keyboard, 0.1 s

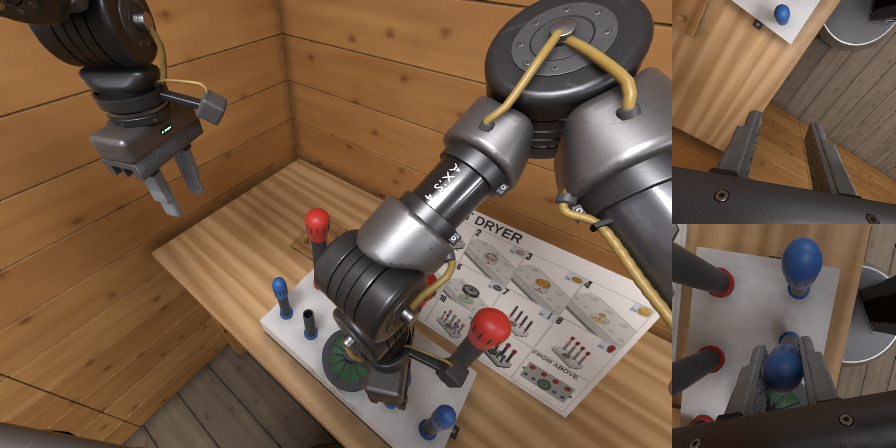R 106 514 136, 30 95 -9, -29 0 -96, 27. L -216 274 314, 0 100 0, -30 0 -95, 40. Base. Camera 694, 0 73 69, 100 0 0

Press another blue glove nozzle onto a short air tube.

R> f4 x26
